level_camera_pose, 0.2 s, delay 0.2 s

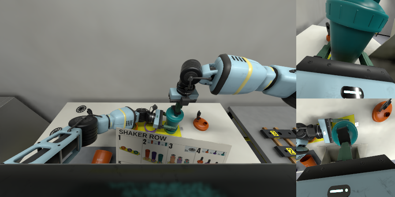R 149 389 312, -1 100 0, 100 1 1, 0. L 158 532 326, 98 9 -18, -18 1 -98, 75. Base. Camera 616, 0 71 71, 100 0 0
R537597328499600500600501501000 L539633331598509482482501402075 B500500500

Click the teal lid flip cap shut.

R537601327499600500600501501000 L539633331598509482482501402055
